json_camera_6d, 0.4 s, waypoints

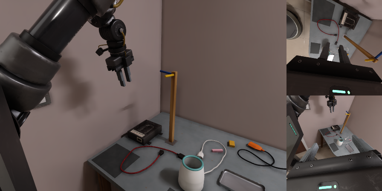R 120 0 51, -19 6 98, 82 -54 19, 110. L -74 -61 699, 17 82 55, 55 -54 63, 30. Base. Camera 1427, -2 -93 -36
{"right": {"position": [0.120, 0.000, 0.051], "rotation": [-0.539, -0.841, -0.057, 0.820, -0.539, 0.192], "gripper": 0.110}, "left": {"position": [-0.074, -0.061, 0.699], "rotation": [-0.816, -0.199, 0.542, 0.553, -0.540, 0.634], "gripper": 0.030}, "base": [0.000, 0.000, 0.000]}

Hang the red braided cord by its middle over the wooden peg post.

{"right": {"position": [0.119, 0.000, 0.051], "rotation": [-0.539, -0.840, -0.057, 0.820, -0.539, 0.192], "gripper": 0.110}, "left": {"position": [-0.071, 0.026, 0.771], "rotation": [-0.427, -0.545, 0.721, 0.878, -0.441, 0.186], "gripper": 0.030}, "base": [0.000, 0.000, 0.000]}
